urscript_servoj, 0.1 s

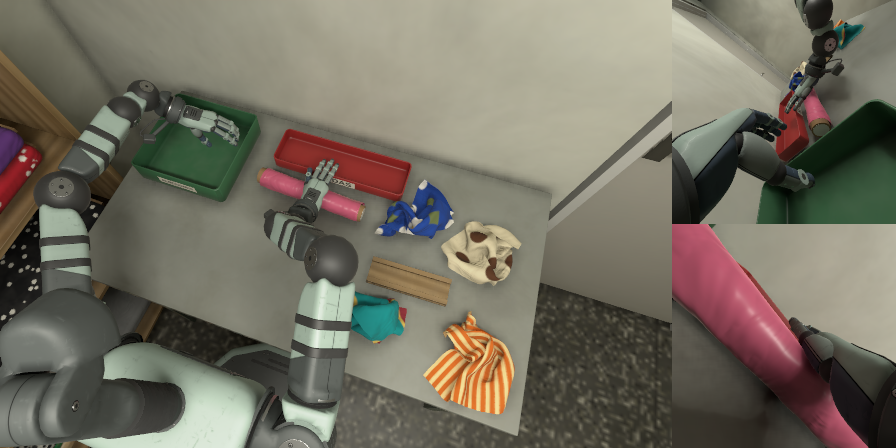R joints 113 -6 42 89 50 40 10, 630 -20 0, 46 -3 -89, 88 -5 46, 26, tips 47 86 64, 23 121 81, 3 129 86, -14 122 82. L joints 109 37 52 47 10 -74 -100, 622 241 116, 7 -34 -94, -17 92 -34, 70, tips 12 2 104, 18 -81 106, 3 -81 105, -11 -81 102. Torso joints 592. Base. Camera 149 -250 957, 39 15 -91, 34 -94 -1
servoj([1.9764, -0.0968, 0.7382, 1.5469, 0.8758, 0.6986, 0.1763]) # right
rq_move(173) # right
set_thumb([0.047, 0.086, 0.064]) # right
set_index([0.023, 0.121, 0.081]) # right
set_middle([0.003, 0.129, 0.086]) # right
set_ring([-0.014, 0.122, 0.082]) # right
servoj([1.9043, 0.6498, 0.9032, 0.8256, 0.1757, -1.2879, -1.7525]) # left
rq_move(34) # left
set_thumb([0.012, 0.002, 0.104]) # left
set_index([0.018, -0.081, 0.106]) # left
set_middle([0.003, -0.081, 0.105]) # left
set_ring([-0.011, -0.081, 0.102]) # left
set_torso([0.592])
set_base([0.000, 0.000, 0.0000])

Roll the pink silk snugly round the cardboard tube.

servoj([1.9617, -0.1049, 0.7164, 1.4897, 0.8316, 0.6739, 0.1300]) # right
rq_move(172) # right
set_thumb([0.048, 0.086, 0.063]) # right
set_ring([-0.015, 0.121, 0.082]) # right
rq_move(35) # left
set_base([0.000, 0.000, 0.0002])
